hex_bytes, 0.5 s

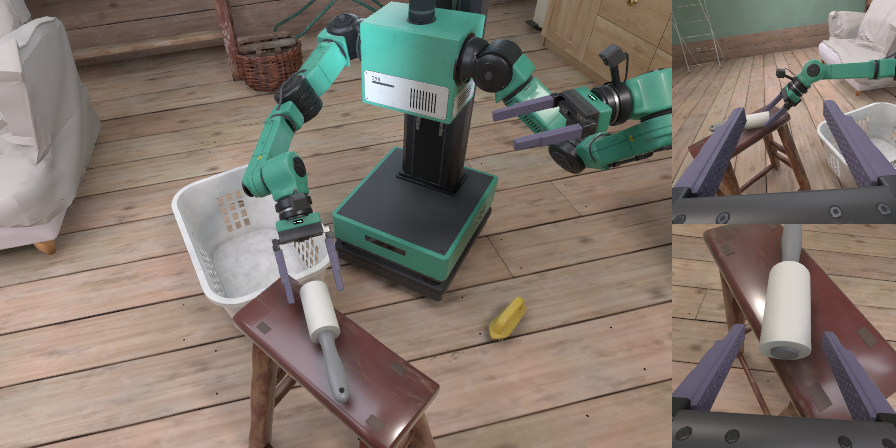R -83 657 517, 21 62 -76, -97 3 -24, 80. L 254 415 640, -98 14 -11, -11 3 99, 80. Camera 1217, -5 69 72, 100 7 0

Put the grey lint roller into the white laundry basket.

7F77F78C38008008000008008007FF800800800000
